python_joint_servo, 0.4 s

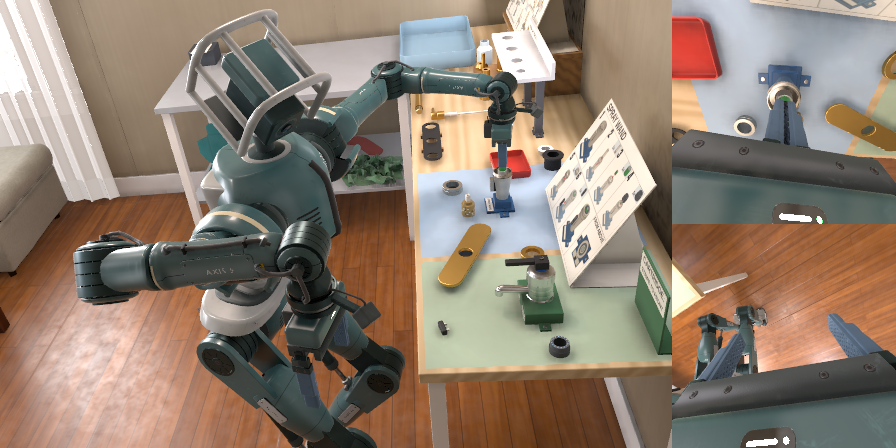R joints 16 124 -2 104 125 -96 10, 315 -451 327, 0 0 -100, 0 -100 0, 110. L joints 111 78 -110 90 -87 90 -164, 426 494 140, 1 2 -100, 9 -100 -2, 3. Torso joints 307. Base. Camera 645 -1053 1023, -35 75 -55, 93 34 -13
right.servo_j([0.280, 2.156, -0.040, 1.816, 2.186, -1.678, 0.182])
right.gripper.move(0.110)
left.servo_j([1.936, 1.369, -1.928, 1.574, -1.518, 1.568, -2.858])
left.gripper.move(0.003)
torso.move(0.307)
base.move(0.000, 0.000, 0.000)

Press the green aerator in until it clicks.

right.servo_j([0.285, 2.156, -0.042, 1.814, 2.187, -1.682, 0.179])
left.servo_j([1.954, 1.359, -1.901, 1.582, -1.498, 1.613, -2.843])
left.gripper.move(0.043)
torso.move(0.306)
